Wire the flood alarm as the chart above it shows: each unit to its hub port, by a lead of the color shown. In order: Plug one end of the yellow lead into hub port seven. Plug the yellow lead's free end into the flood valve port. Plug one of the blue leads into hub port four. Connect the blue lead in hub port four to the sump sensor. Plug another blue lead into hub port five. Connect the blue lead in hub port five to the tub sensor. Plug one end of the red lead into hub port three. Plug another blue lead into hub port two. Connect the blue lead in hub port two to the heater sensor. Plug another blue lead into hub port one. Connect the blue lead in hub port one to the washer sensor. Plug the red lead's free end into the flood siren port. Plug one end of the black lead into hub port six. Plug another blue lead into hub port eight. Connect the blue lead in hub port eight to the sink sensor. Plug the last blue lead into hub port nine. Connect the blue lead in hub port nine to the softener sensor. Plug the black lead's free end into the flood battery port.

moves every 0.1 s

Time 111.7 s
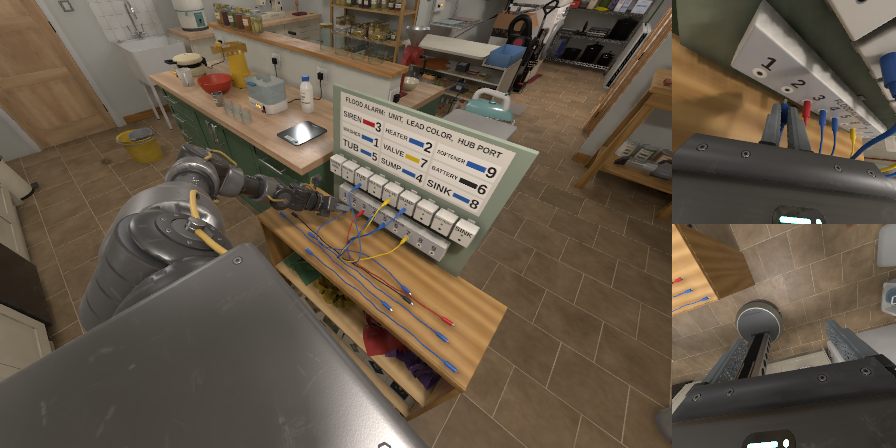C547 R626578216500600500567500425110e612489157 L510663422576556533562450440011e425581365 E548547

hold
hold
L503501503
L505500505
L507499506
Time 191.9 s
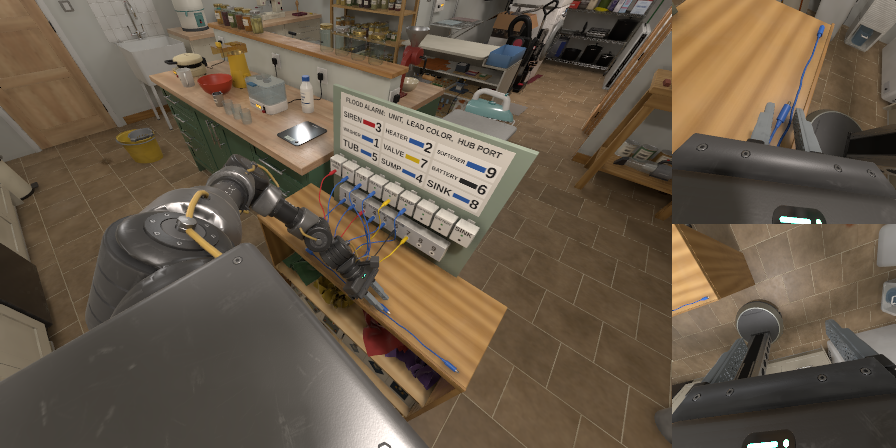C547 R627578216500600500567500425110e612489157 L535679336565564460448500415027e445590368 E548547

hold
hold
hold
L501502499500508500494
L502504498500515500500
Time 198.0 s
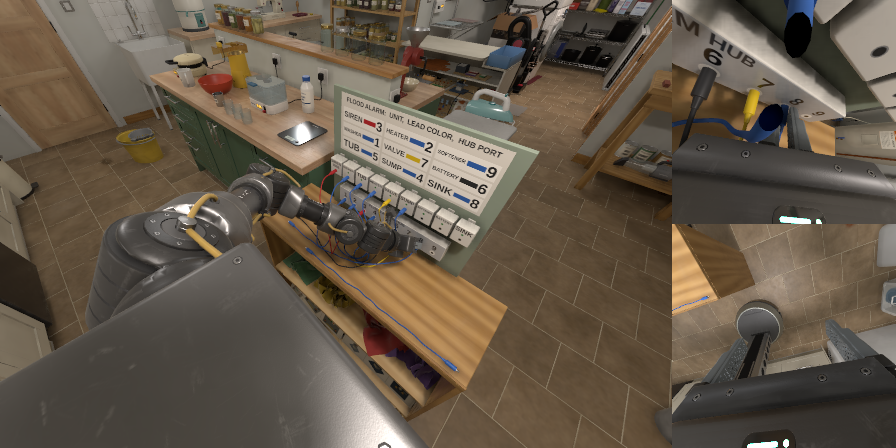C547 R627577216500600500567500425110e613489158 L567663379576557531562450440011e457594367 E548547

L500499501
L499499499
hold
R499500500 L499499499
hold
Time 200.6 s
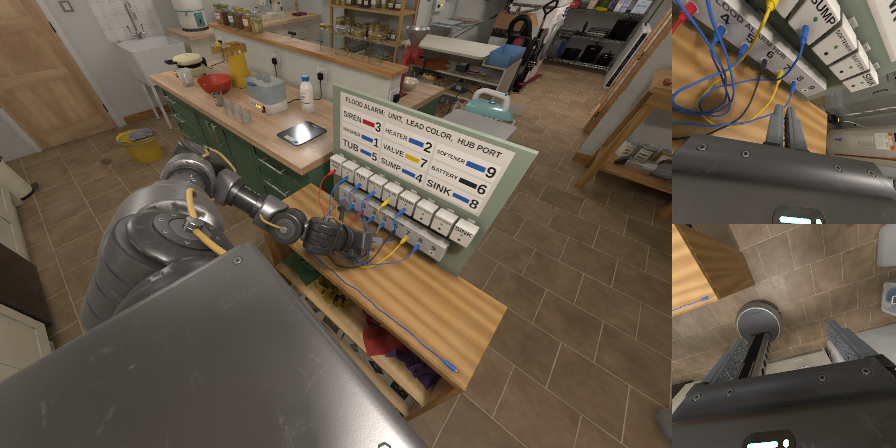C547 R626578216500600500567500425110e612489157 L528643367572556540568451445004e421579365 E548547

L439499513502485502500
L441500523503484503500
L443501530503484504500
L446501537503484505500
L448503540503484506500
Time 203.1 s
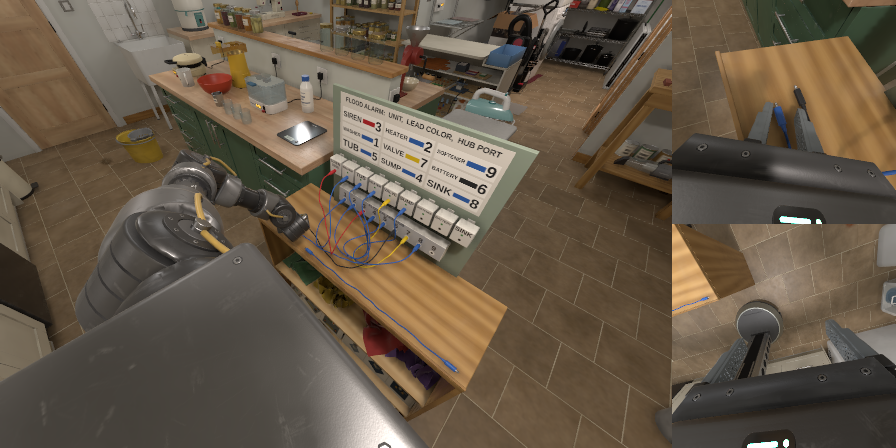C547 R627578216500600500567500425110e612489157 L456679423478564574596500528031e423584363 E548547

L499502500500496500495
L499504500500493500500
L499508501500494500500
L498509501
L498509501
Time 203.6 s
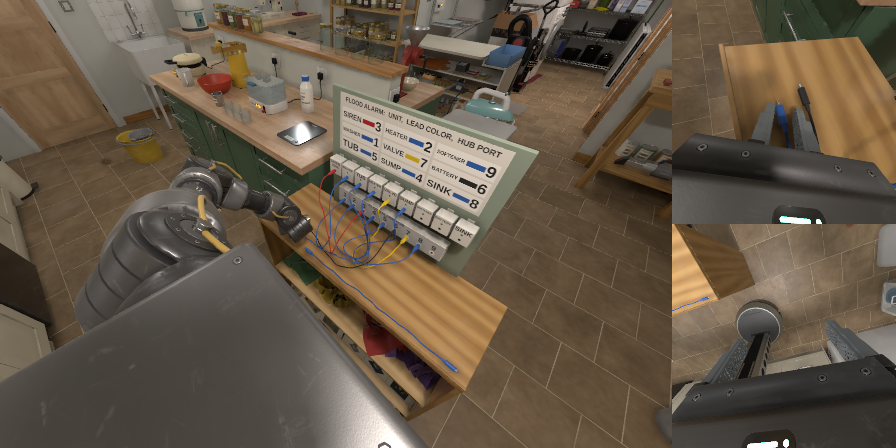C547 R626578216500600500567500425110e612489157 L455682423474564572594500534026e425587363 E548547

L499506500
L500504500
hold
hold
hold
L500501500500500500474
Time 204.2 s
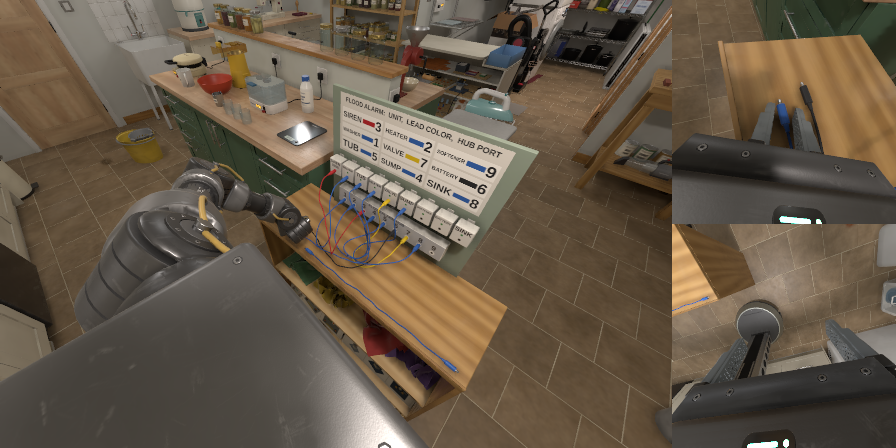C547 R627578216500600500567500425110e612489157 L455683423473564572594500534026e426588363 E548547

hold
hold
hold
hold
hold
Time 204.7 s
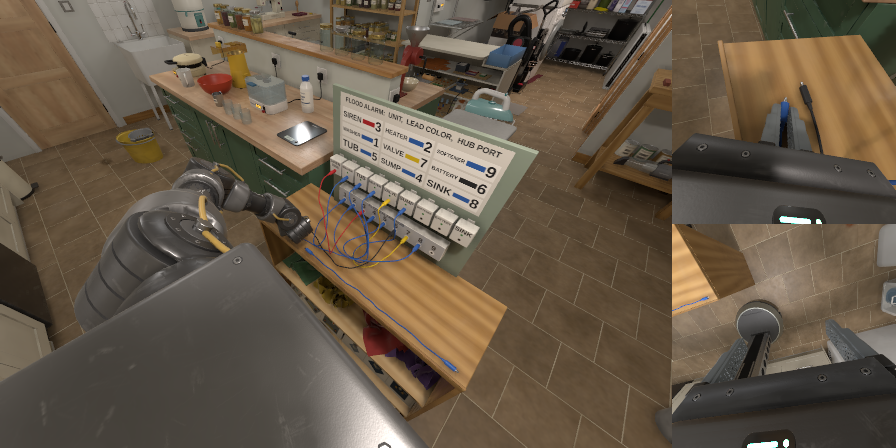C547 R627578216500600500567500425110e612489157 L455683423473564572594500534011e426588363 E548547

L500496498
L501489495499501500500
L506481485500505499500
L511477471501510499500
L518473460501515498500
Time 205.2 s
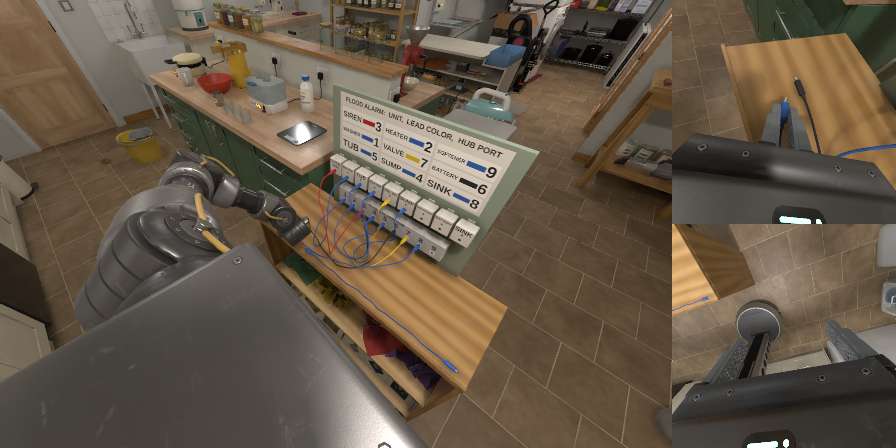C547 R627577216500600500567500425110e612489157 L458676415481564574597499526011e421583363 E548547

L523468459500518498500
L527462464500519497500
L530457472500517496500
L533453479501517496500
L534451482500517496500
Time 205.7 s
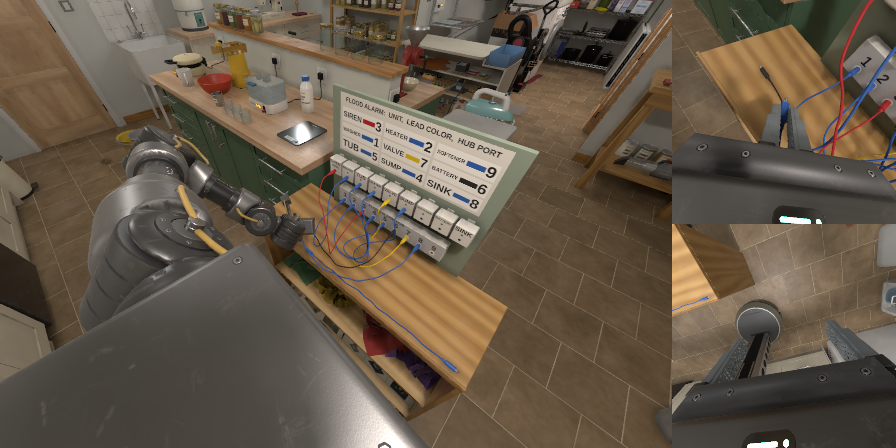C547 R627577216500600500567500425110e612489157 L472656400506564576600494496011e411570362 E548547

L535451483500516496500
L536451483500516496500
L538455481500516495500
L541460478499516495500
L546468475498515495500
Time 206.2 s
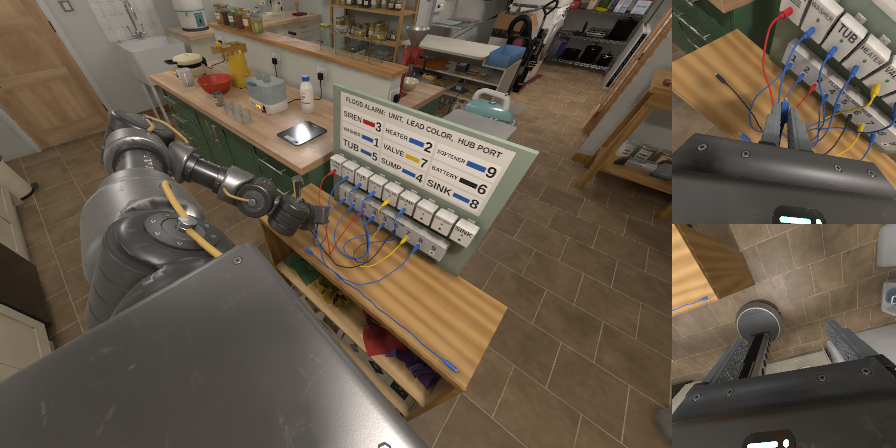C547 R627577216500600500567500425110e612489157 L491634390531563571594487470011e406561360 E548547

L549476472498514495500
L552483470497512494500e529507517
L552488469497511494500e536509520
L553490468497511494500e542509520
L552494466496511494500e545511518
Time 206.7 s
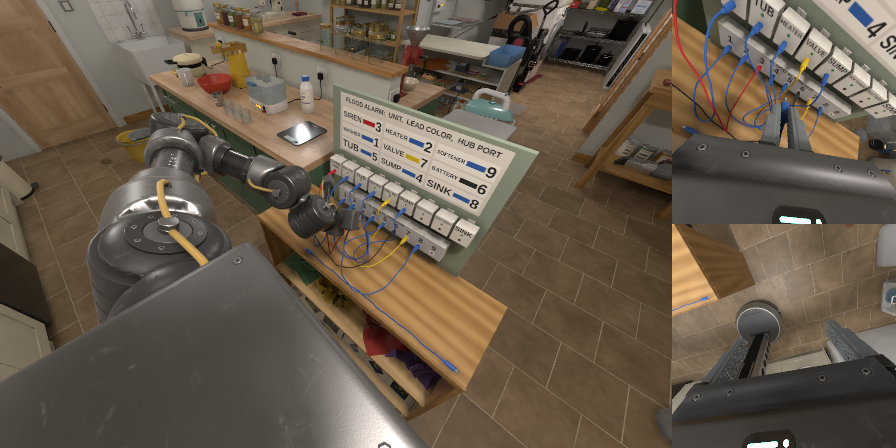C547 R627578216500600500567500425110e612489157 L516627375551562559584476452011e421565368 E548547

L552495467496510493500e547510516
L552497466496509493500e549511513
L552498466495508493500e550512510
L552499466495507493500e548515506
L553502469494507493500e541521501
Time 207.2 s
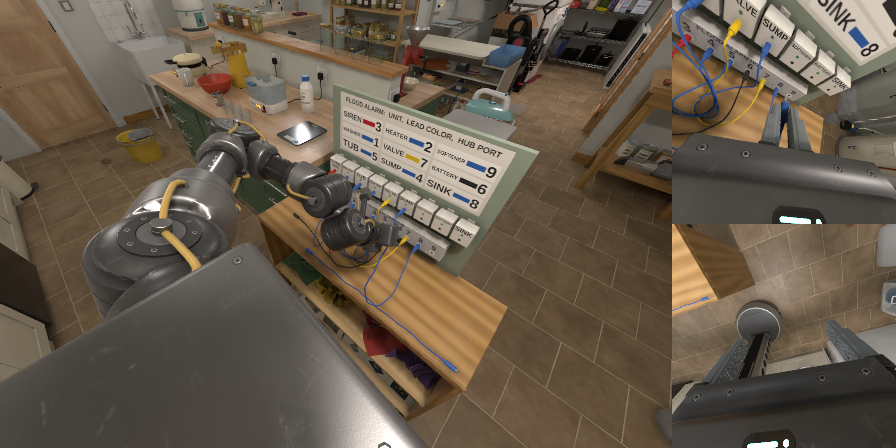C547 R627577216500600500567500425110e612489157 L542626358566560546574462444011e445571374 E548547

L556503473494507493500
L557505479494506492500
L558507485494506492500
L554513495493505492500
L549519507493504492500e518523491
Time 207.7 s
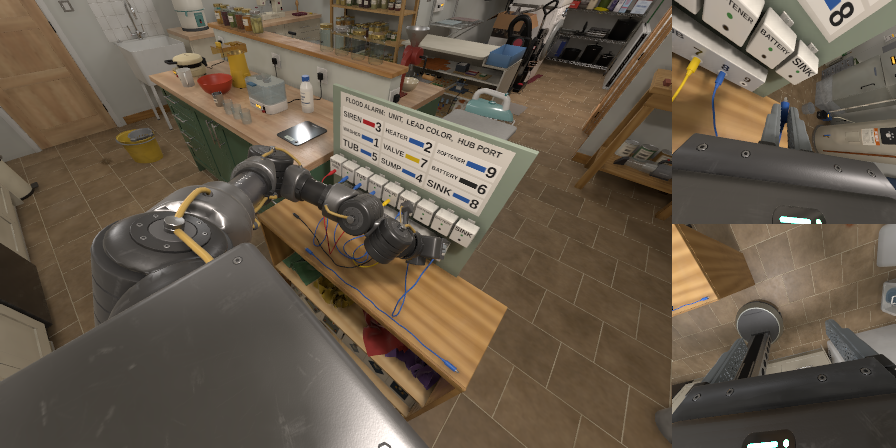C547 R627578216500600500567500425110e612489157 L569631351576556533563448442011e461585371 E548547

L537521514495502493500e512517493
L526514517e510509496
L514506514499501498500
hold
L500500503500500500500
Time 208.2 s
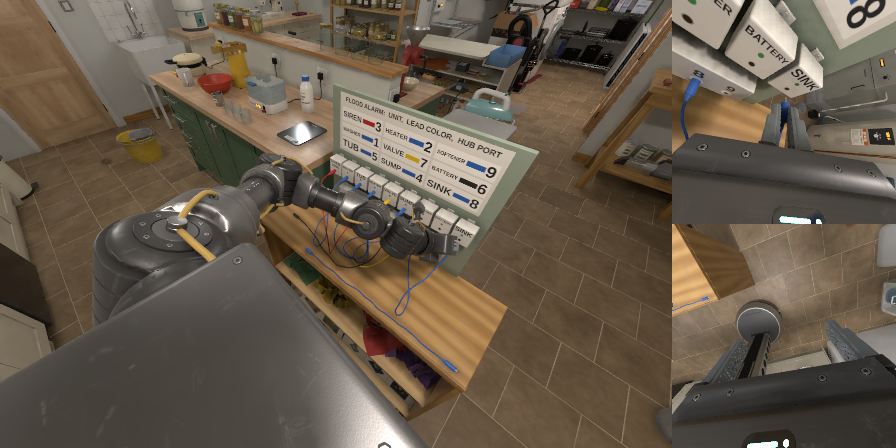C547 R627578216500600500567500425110e612489157 L579636356580553529559442443011e466589369 E548547

hold
hold
L501500503
L502500505499501501500
L505500507
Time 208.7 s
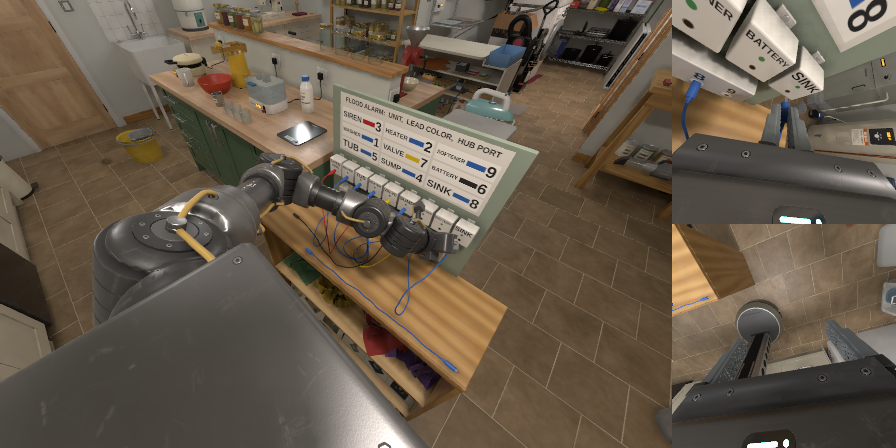C547 R627578216500600500567500425110e612489157 L580636358580553529559443443011e466588369 E548547

L507500508
L508500508
L507500509
L507500508
L507499510
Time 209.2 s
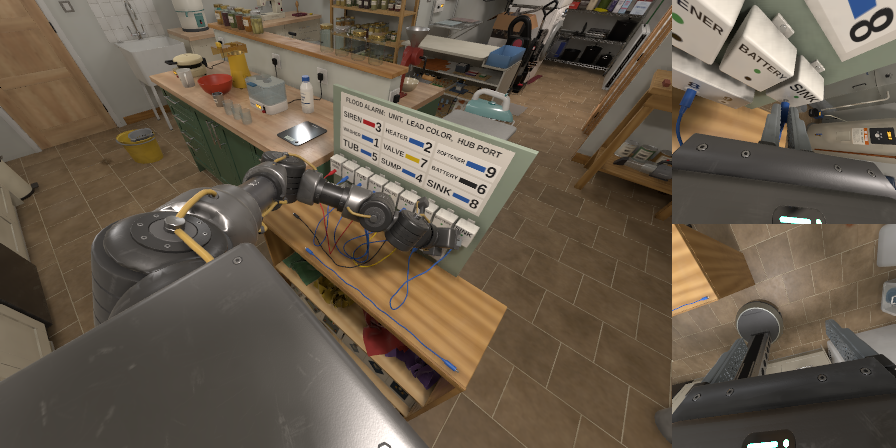C547 R627577216500600500567500425110e612489158 L583636361579554527559443443011e468587370 E548547

L508499511
L509499511
L508499511
L505498509
L503499507
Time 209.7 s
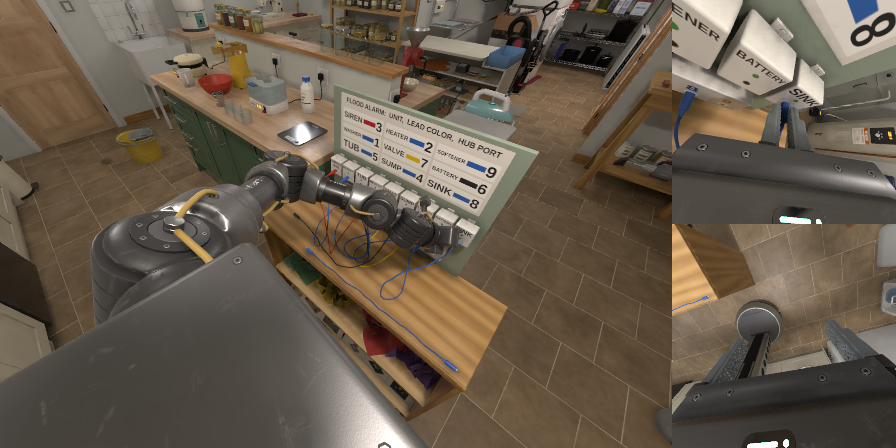C547 R627577216500600500567500425110e613489158 L584636362579555527559443443011e470587370 E548547

L501499504
L499499502
L498499500
L498499500
L497499500
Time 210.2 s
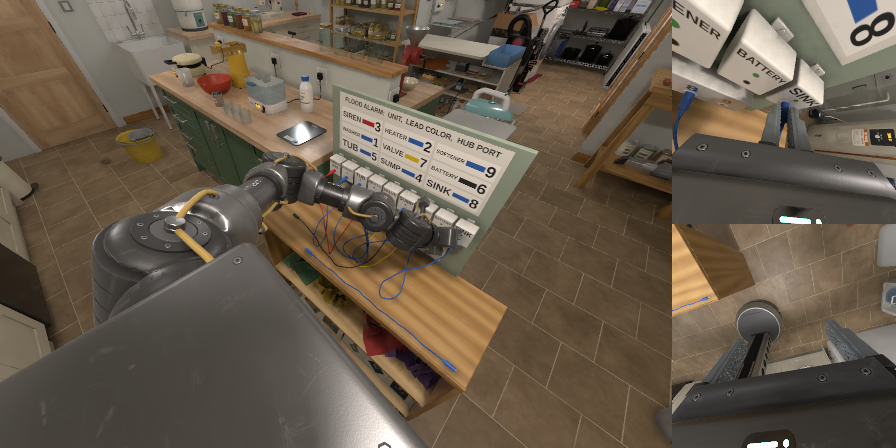C547 R626578216500600500567500425110e612489157 L583636361579554528559443443011e468588369 E548547

R499500500
hold
hold
hold
R498499500 L497499500500499500510
L497499500500499500508
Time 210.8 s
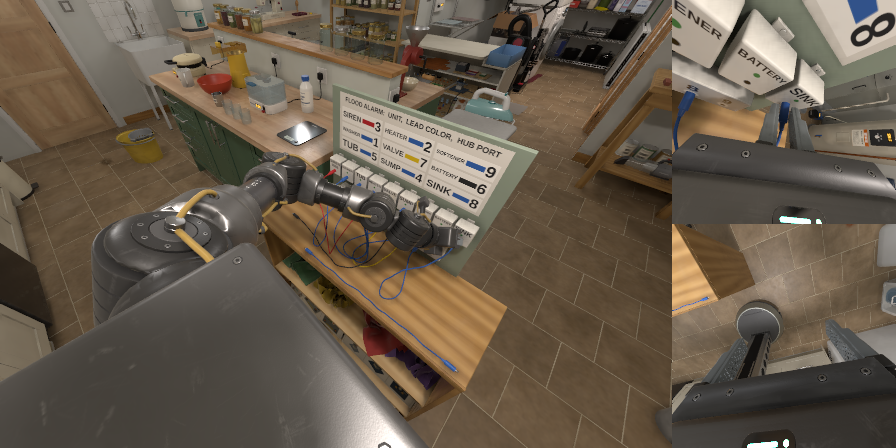C547 R626578216500600500567500425110e612489157 L583636361579554528559442443021e468588369 E548547

L497499500
R500499499 L500500500
L497498498501501500500
L490493495
L480486492503504502500
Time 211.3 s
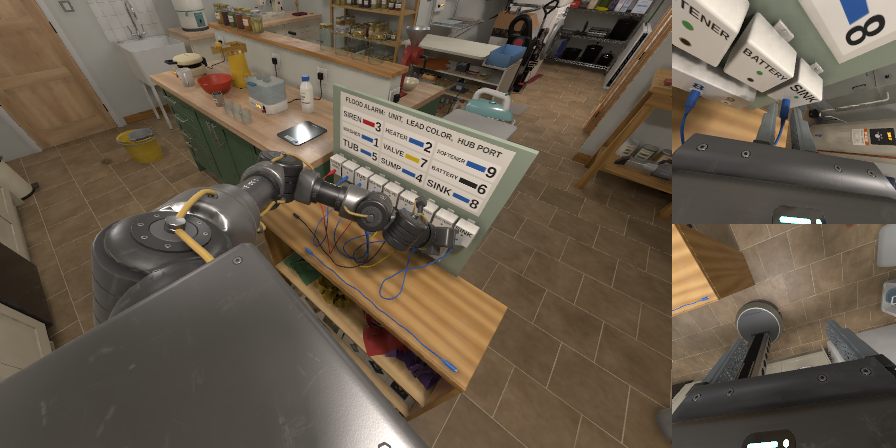C547 R627578216500600500567500425110e611489157 L580634360580554528559443442019e466587370 E548547

L471480489505509505500
L469480486508514507500
R499500500 L471486482509517508500
L478497476510518507488
L484508470510518507500e494494502
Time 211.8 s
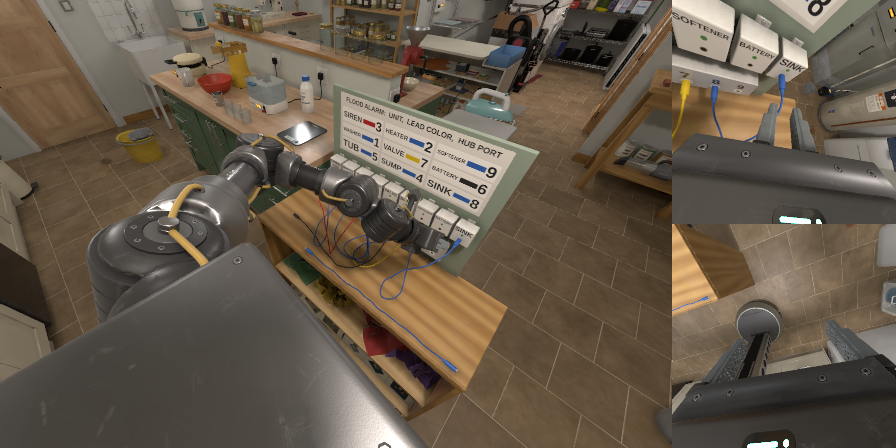C547 R627578216500600500567500425110e612489157 L567628351579559517547459422019e457578373 E548547

L489517466510519506500
L493521465510519505500
L497525465509519504500
L502527467509519503500
L506529467509519502500
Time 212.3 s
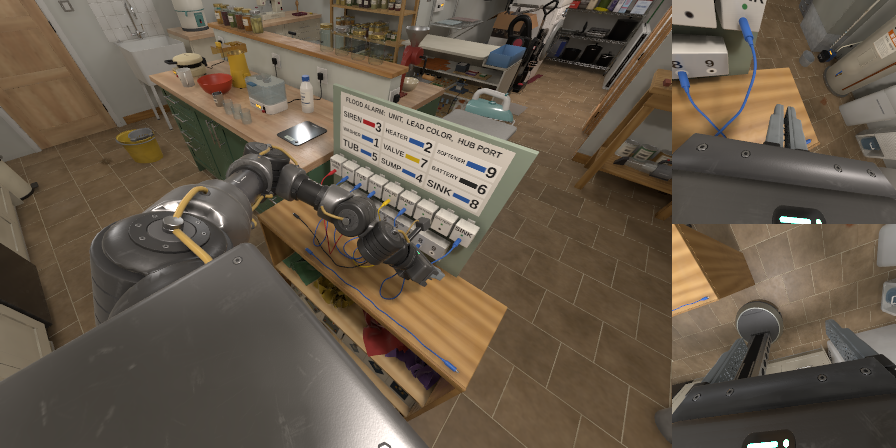C547 R627578216500600500567500425110e612489157 L566640334577563502521476405004e459583372 E548547

L507528465509519501500
L505525463508519500500
L502523461508520500500
L499523460507520500500e514515492
L499524460507520499500e514515492
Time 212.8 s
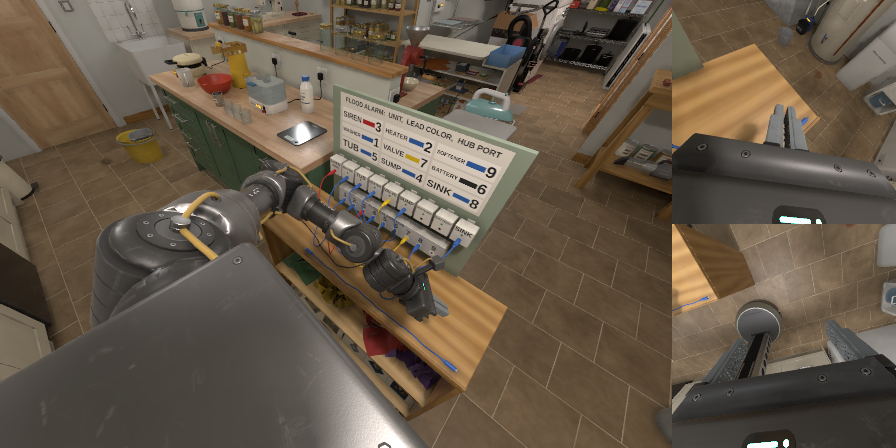C547 R627578216500600500567500425110e612489157 L567652315575565485489490401004e465593367 E548547

L498529462506520499500
L500533466505520498500
L502536471504521498500
L505539477503521498500
L508537484503519499520
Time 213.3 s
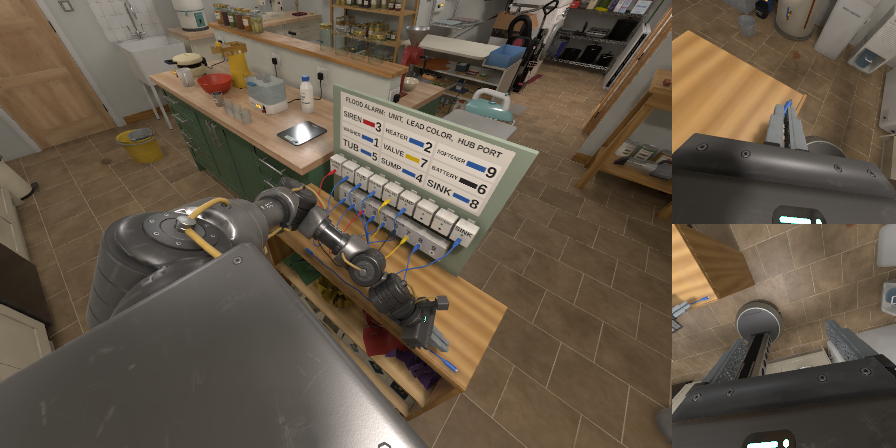C547 R627578216500600500567500425110e612489157 L568670301568564464455498411004e473601362 E548547

L509531490502515499500
L507520496501510499500
L503509499
hold
hold
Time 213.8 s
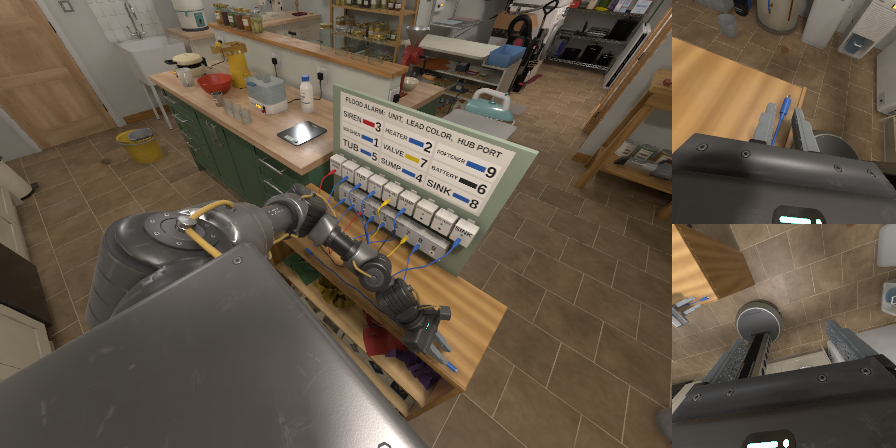C547 R627578216500600500567500425110e612489157 L570677299564564457445500417024e478604359 E548547

L500500500
hold
hold
hold
L505505496500500500497
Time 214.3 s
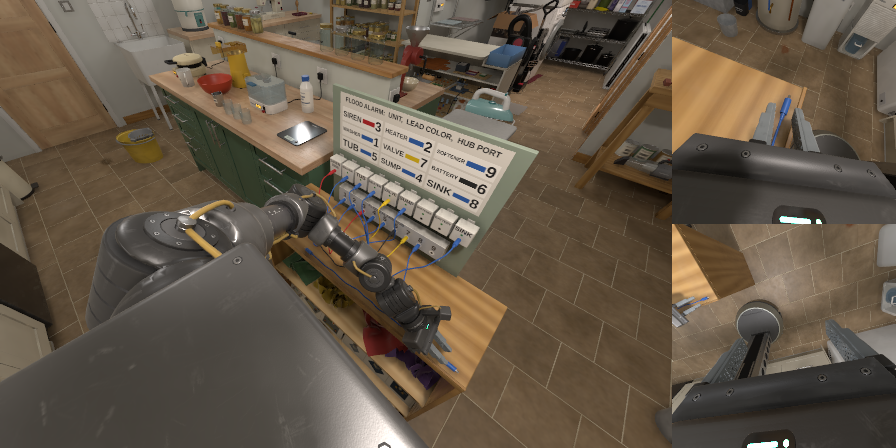C547 R627578216500600500567500425110e612489157 L570677299564564458445500417024e478604359 E548547

L510511492
L512514489
L510512491
L506507494
hold
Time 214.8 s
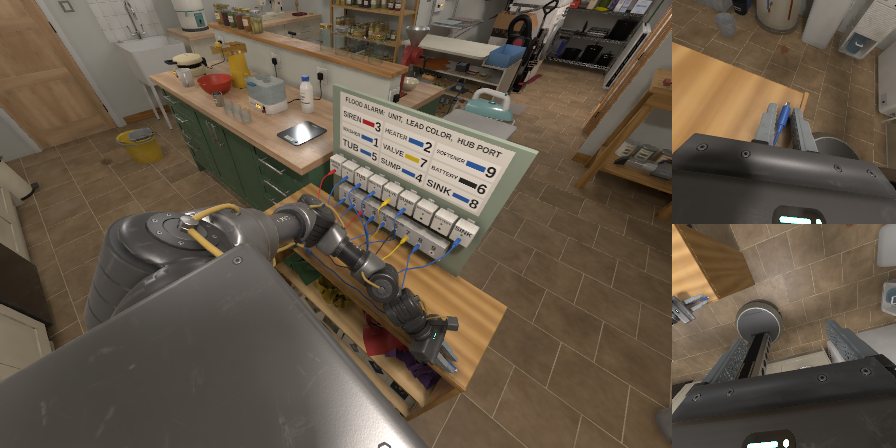C547 R626578216500600500567500425110e612489157 L575682295564564457445500417021e483608355 E548547

hold
L499500500500500500493
hold
L500501500
hold
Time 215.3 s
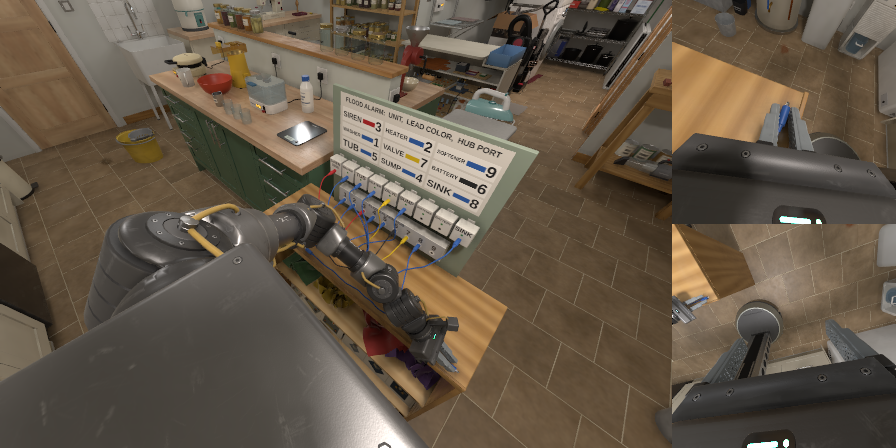C547 R627578216500600500567500425110e612489157 L575682295564564457445500417014e483608354 E548547

hold
L500500500
hold
L500502500
L500504500
hold
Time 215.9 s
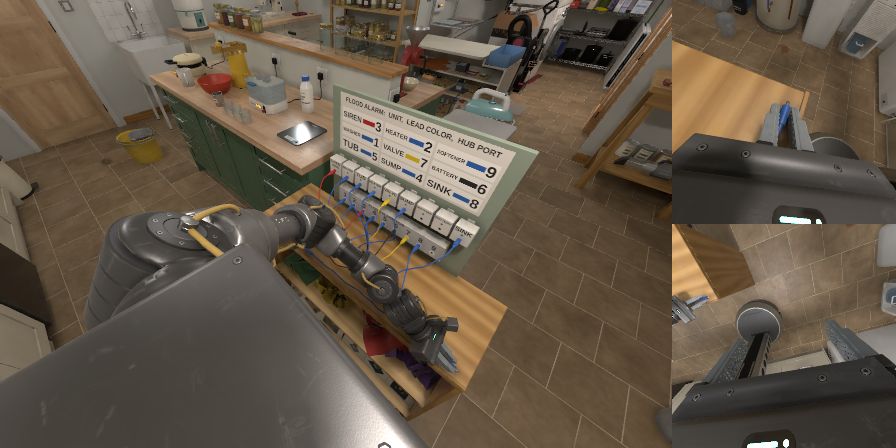C547 R627578216500600500567500425110e612489157 L575683295564564457445500417014e483609354 E548547

L500502500
hold
L500501500500500500493
L500501500500500500493
L500501500500500500493
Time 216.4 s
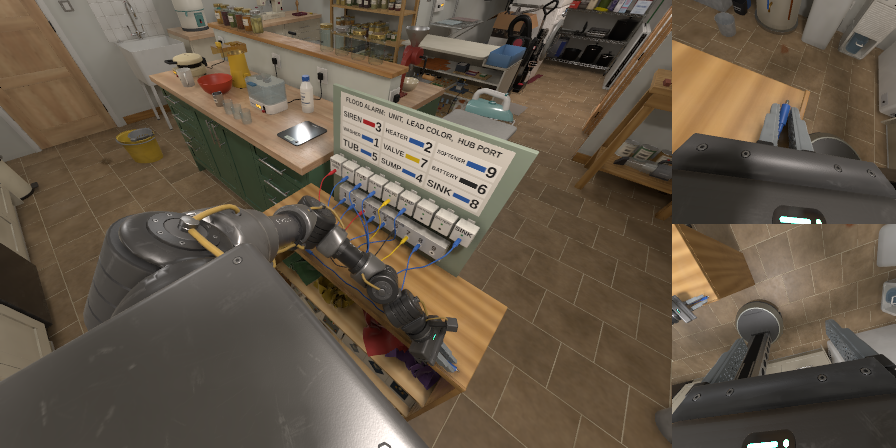C547 R627578216500600500567500425110e612489157 L575683295564564457445500417011e483609354 E548547

L500501500500500501494
L499496501500499501494
L496488503499497500495
L494479505497493499500
L491476507494487498500e477496509
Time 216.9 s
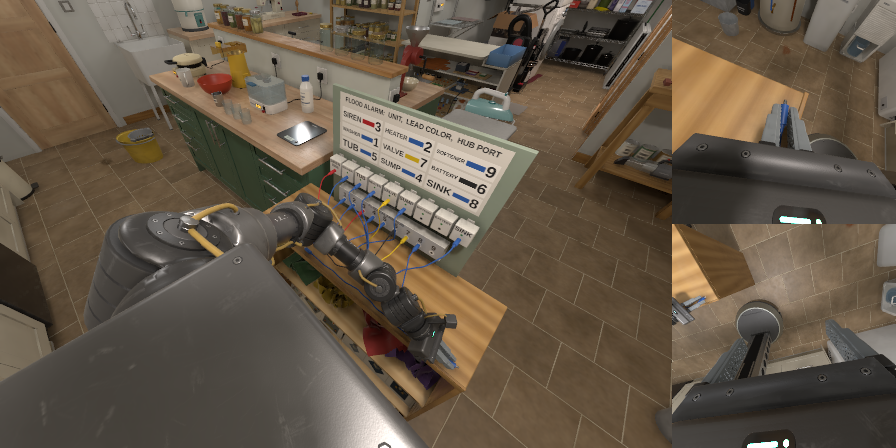C547 R626578216500600500567500425110e612489157 L574679296566563459448498414011e480608356 E548547

L489477508492483498500e472501506
L489479510491481498500
L491480512491481497500
L493480514492481496500
L493481517492481497500
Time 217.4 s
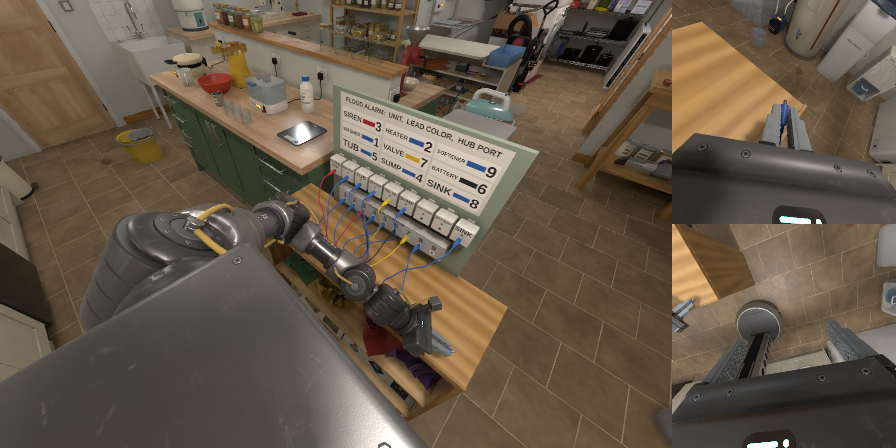C547 R627577216500600500567500425110e612489157 L569668301579556473476487404011e467609357 E548547

L495480519492480497500
L495481521493480496500
L496482523493480496500
L495482525493480496500
L495482527494480496500
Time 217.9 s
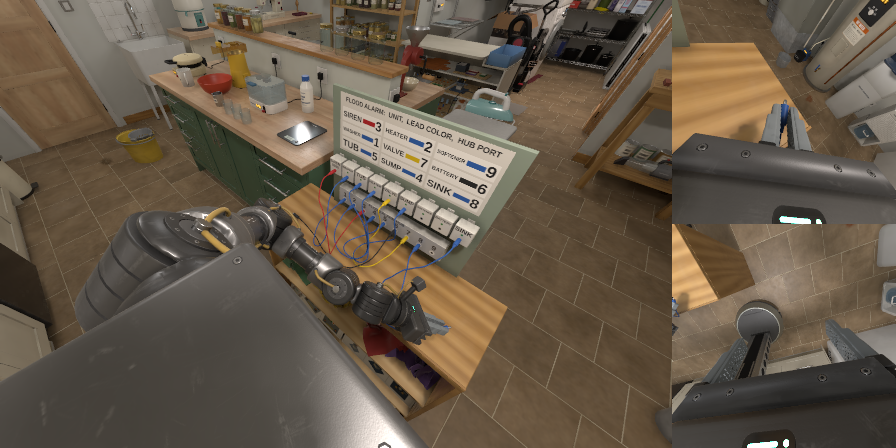C547 R627577216500600500567500425110e612489157 L567659312587549494508475404011e456612355 E548547

L494484529494480496500
L494485532494480496500
L492488536493480496500e489502496
L490492539493480497500
L488501544493480498500
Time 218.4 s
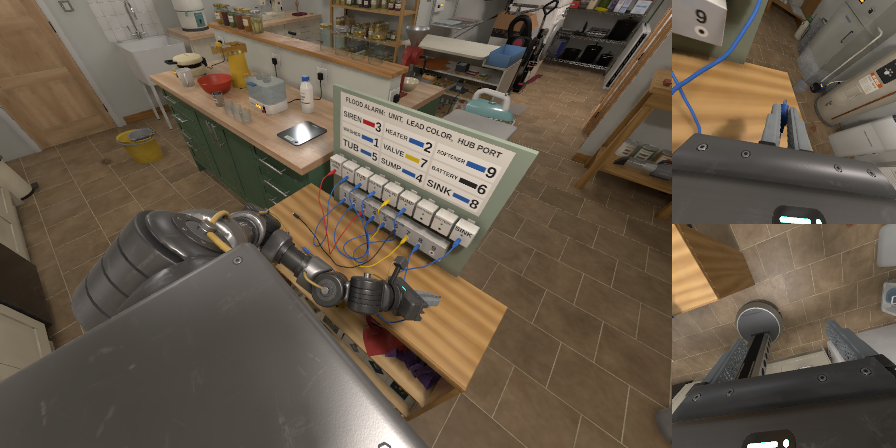C547 R627578216500600500567500425110e612489157 L563653328588545519537463415011e449614353 E548547

L486510548493480499500
L487517553492482500500
L493520555490485501500
L507518553490490503500
L522517548490494505500
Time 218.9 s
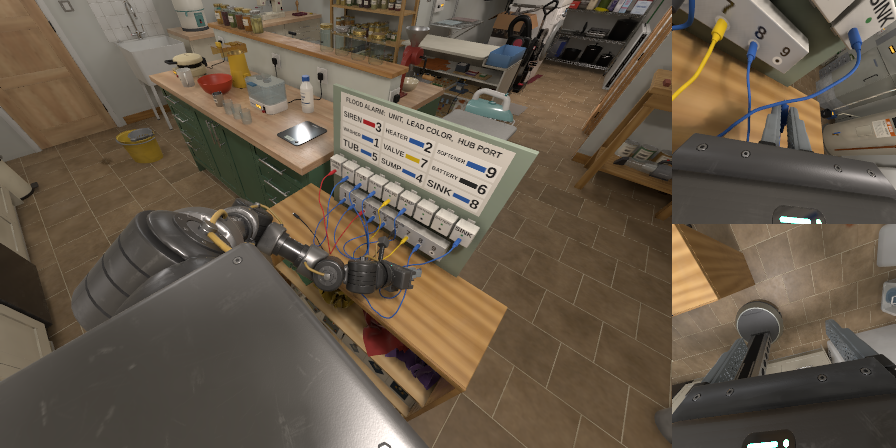C547 R627578216500600500567500425110e612489157 L560660354580549535559452435011e446610356 E548547

L529512536492497505500
L526507526495499504500
L516502515498500502500
hold
L501499501
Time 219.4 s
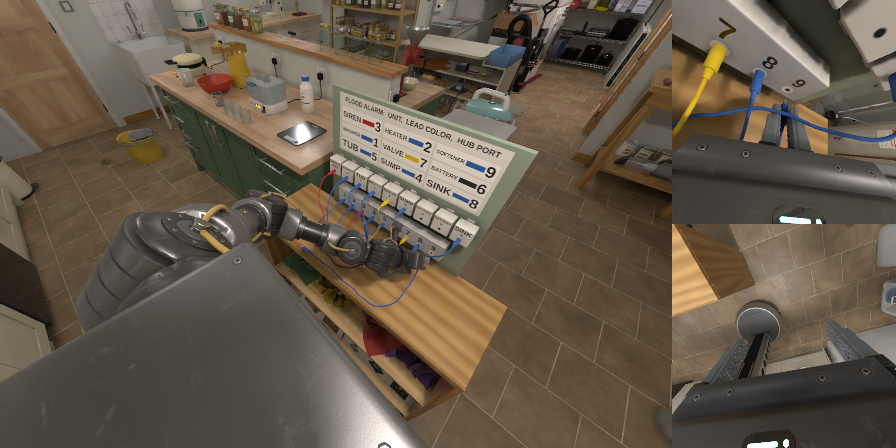C547 R626578216500600500567500425110e612489157 L570664366576556533563450440011e455607359 E548547

hold
hold
L503500503
L505500505
L507499508
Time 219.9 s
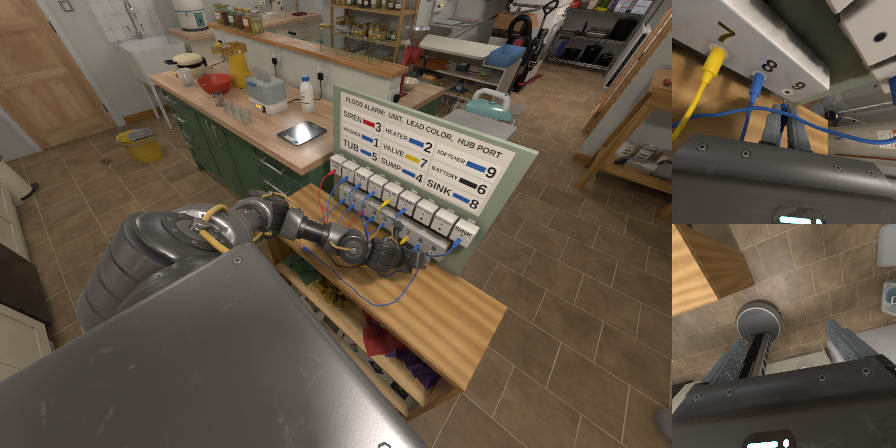C547 R627578216500600500567500425110e612489157 L571664367576556533562450440011e456607359 E548547

L507499508
L508500508
L508500508
L508500508
L508499510
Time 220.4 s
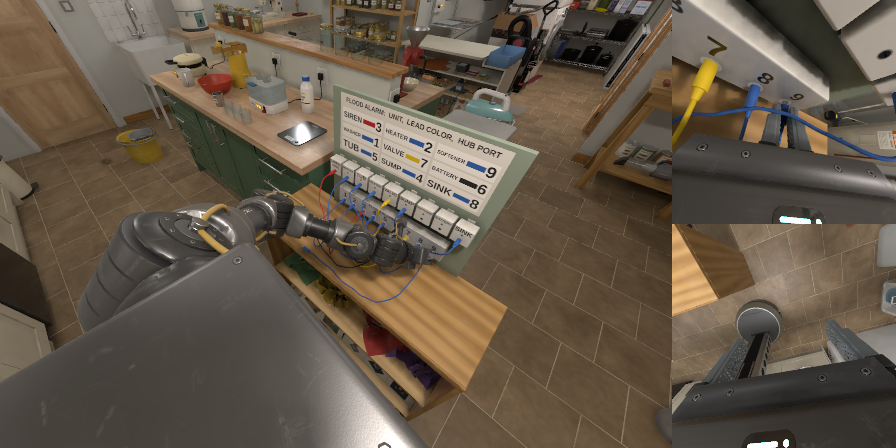C547 R627578216500600500567500425110e612489157 L574664370576556532562450440011e460606360 E548547

L508499510
L509499511
hold
L505498508
L503498506e502497502
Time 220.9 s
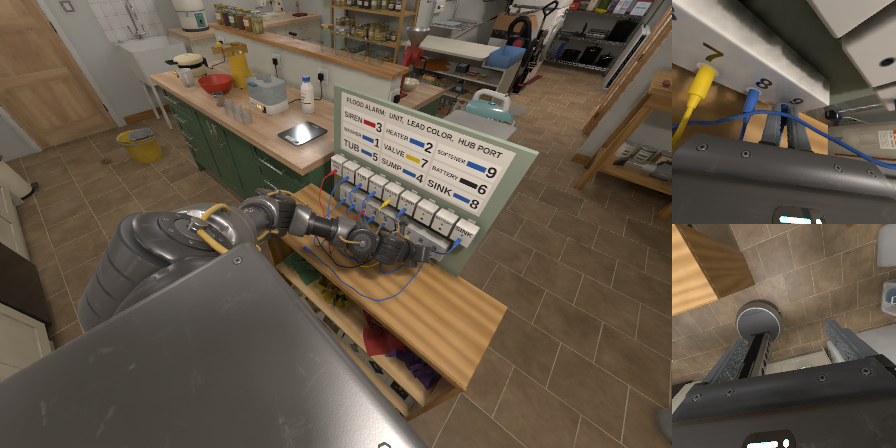C547 R627578216500600500567500425110e613489158 L575664371576557532562450440011e461606360 E548547

L501499503
L499499501
L498499499
hold
R499499500 L498499500
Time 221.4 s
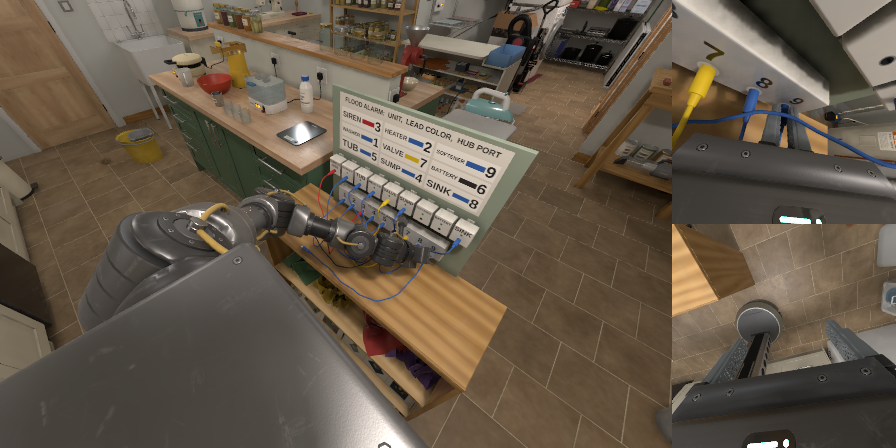C547 R626578216500600500567500425110e612489157 L574664370576556533562450440011e460606360 E548547

hold
hold
hold
R499500500 L497499500500499500510
L497499500500499500508
hold
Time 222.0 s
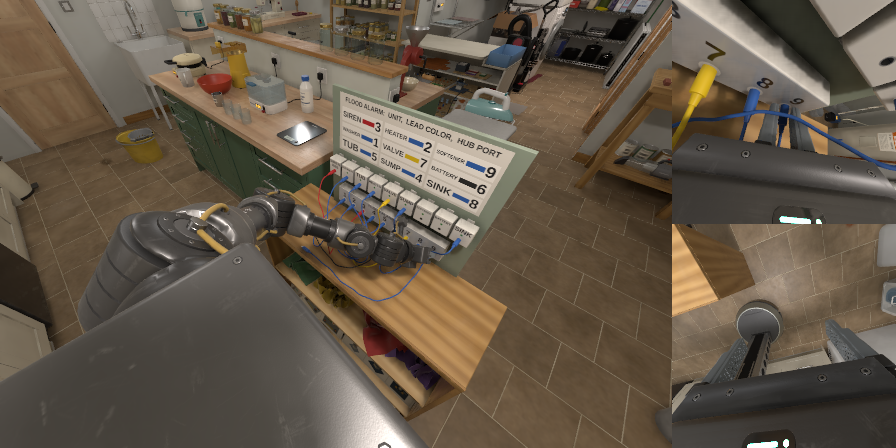C547 R626578216500600500567500425110e612489157 L574664370576556533563450440021e459606360 E548547

L499499499
R500500499 L497497497
L491493494
L479486489500501501500
L468480482500502503500
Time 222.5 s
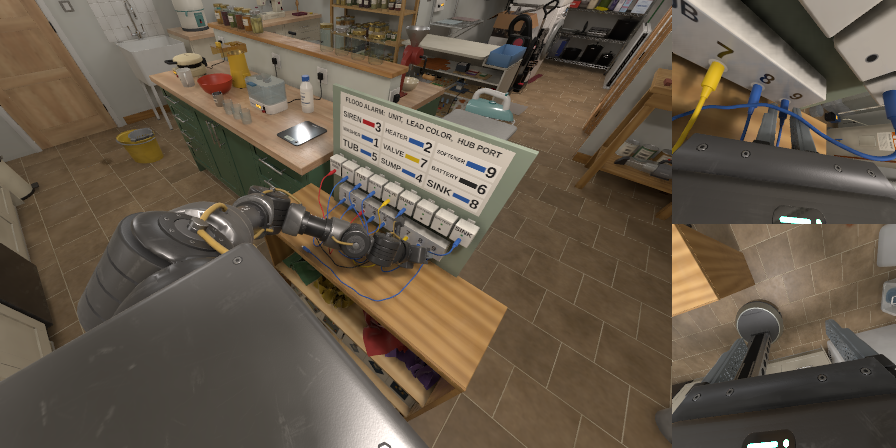C547 R626578216500600500567500425110e612489157 L570661368576556533563450440019e455604361 E548547

L459476475500503506500
L456477469499503509500
L455477467499504511500
L455478466499504511500
L463483473499503509500e490471512
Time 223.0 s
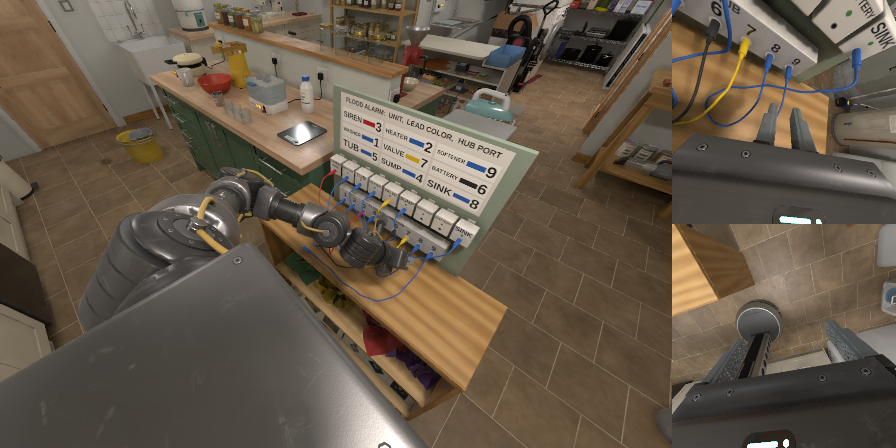C547 R627578216500600500567500425110e612489157 L549649354569566529566459437019e442594365 E548547

L479491485e502473512
L494498496500501502500e510476512
Le513478511
Le514478510
Le514479509
